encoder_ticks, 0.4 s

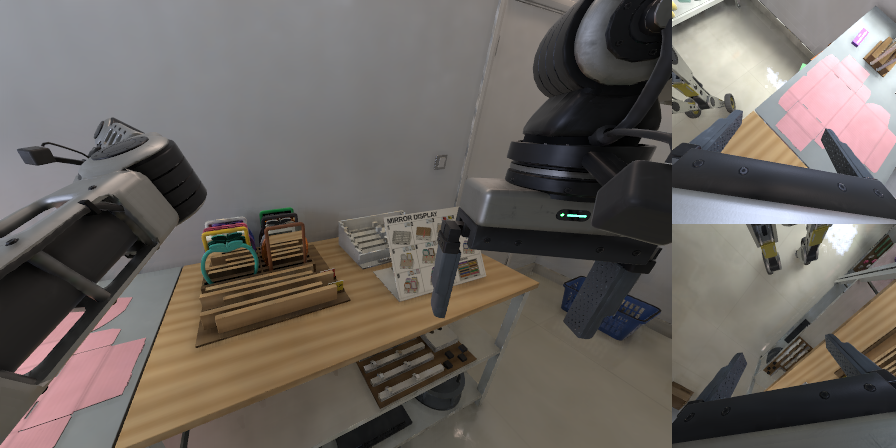R joints 127 37 -90 112 -54 98 -102, 323 -109 404, 0 0 -100, 0 100 0, 110. L joints 110 4 96 55 35 99 95, 382 544 372, -52 22 -82, 37 93 1, 110. Torso joints 476. Base. Head 11 23. Camera 131 18 565, 90 18 -39, 20 -98 0
3493,2465,1019,3327,1433,3164,891,110,3300,2095,3139,2674,2444,3180,3125,110,476,0,0,2048,2178,2312

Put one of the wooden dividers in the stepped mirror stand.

3493,2465,1019,3328,1433,3164,892,110,3362,2105,3243,2697,2512,3213,3124,110,476,0,0,2048,2178,2312
